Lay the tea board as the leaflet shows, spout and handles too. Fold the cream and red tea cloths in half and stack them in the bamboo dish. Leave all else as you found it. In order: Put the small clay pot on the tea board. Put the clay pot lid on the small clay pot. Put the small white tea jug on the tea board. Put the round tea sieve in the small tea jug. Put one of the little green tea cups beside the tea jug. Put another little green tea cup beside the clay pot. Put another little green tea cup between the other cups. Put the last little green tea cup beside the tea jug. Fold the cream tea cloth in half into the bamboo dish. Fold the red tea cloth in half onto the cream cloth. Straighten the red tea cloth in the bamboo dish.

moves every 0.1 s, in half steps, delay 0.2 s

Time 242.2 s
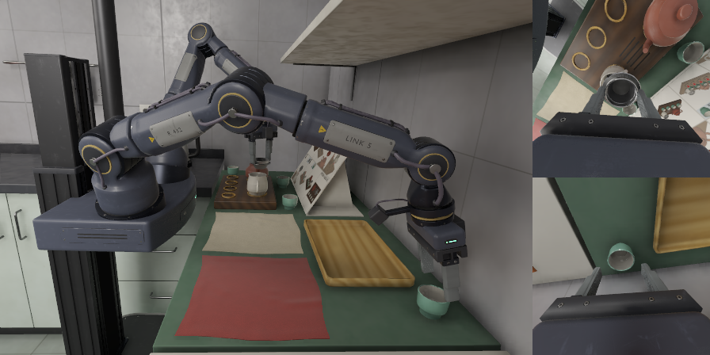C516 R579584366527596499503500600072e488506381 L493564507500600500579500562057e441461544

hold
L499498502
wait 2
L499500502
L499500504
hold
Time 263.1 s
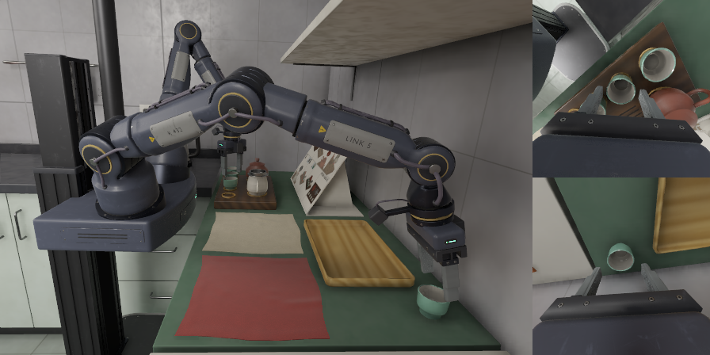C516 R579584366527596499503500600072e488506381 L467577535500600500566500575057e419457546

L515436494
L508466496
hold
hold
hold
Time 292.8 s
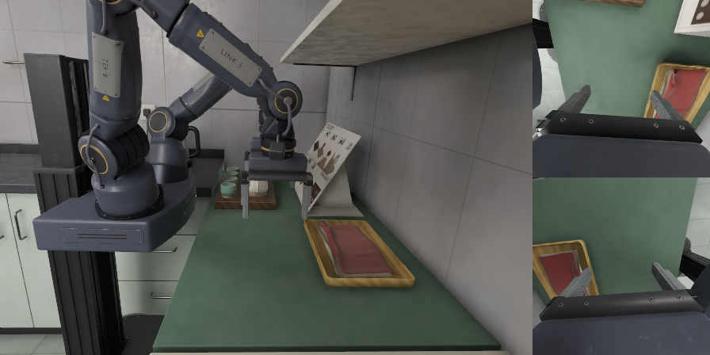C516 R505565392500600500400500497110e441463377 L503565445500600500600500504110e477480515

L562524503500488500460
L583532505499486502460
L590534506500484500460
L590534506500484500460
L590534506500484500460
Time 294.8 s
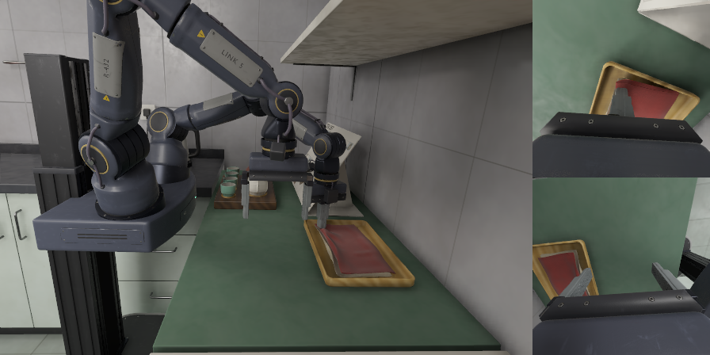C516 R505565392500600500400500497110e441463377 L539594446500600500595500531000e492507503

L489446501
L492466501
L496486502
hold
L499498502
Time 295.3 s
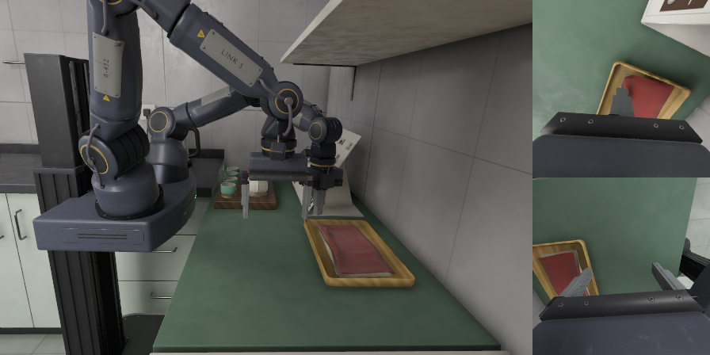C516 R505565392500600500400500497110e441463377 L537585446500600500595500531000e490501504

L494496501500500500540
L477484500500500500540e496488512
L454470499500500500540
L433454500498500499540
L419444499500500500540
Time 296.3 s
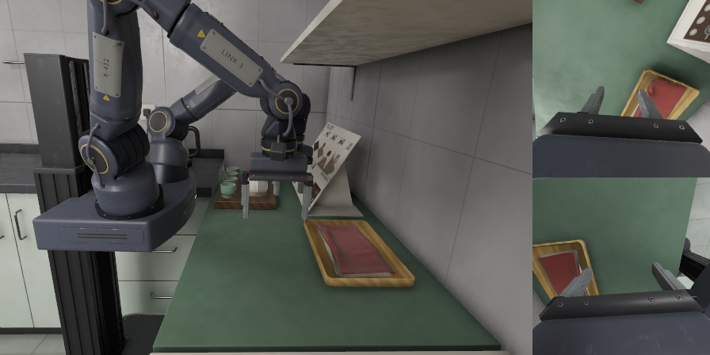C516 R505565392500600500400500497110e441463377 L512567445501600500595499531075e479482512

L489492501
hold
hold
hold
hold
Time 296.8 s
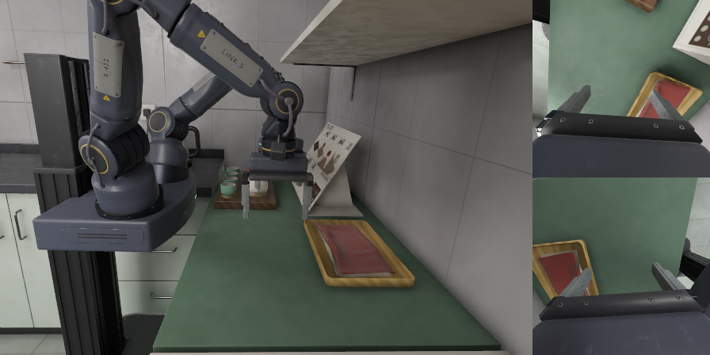C516 R505565392500600500400500497110e441463377 L508565445500600500595500531110e478480512

hold
hold
hold
hold
hold
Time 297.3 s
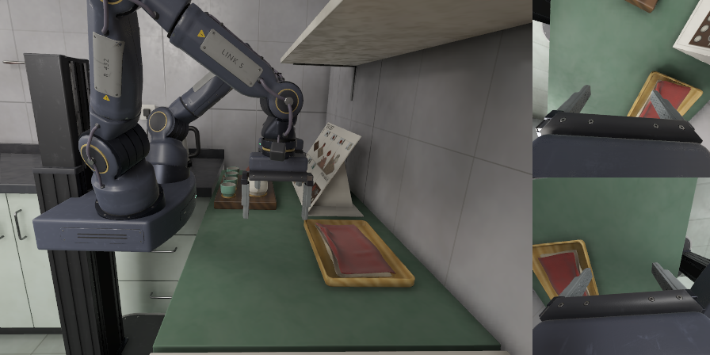C516 R505565392500600500400500497110e441463377 L508565445500600500595500531110e478480512

hold
hold
hold
hold
hold
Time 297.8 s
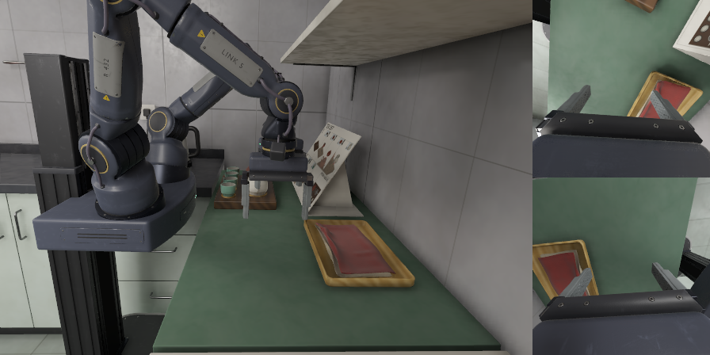C516 R505565392500600500400500497110e441463377 L508565445500600500595500531110e478480512

done
